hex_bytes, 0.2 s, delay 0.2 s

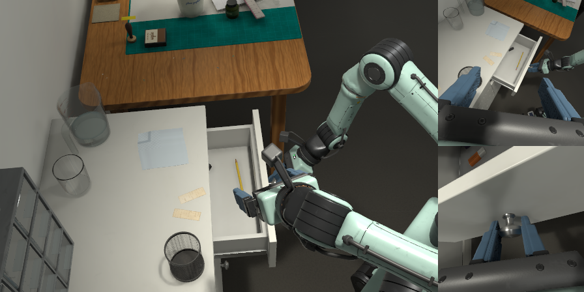R 70 1231 779, -70 67 -25, -5 30 95, 34. L 30 769 483, -31 68 67, 92 4 38, 94. Camera 1272, -6 80 60, 100 7 0

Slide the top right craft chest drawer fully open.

69B7F66A0800800800FFF800800800800800800000
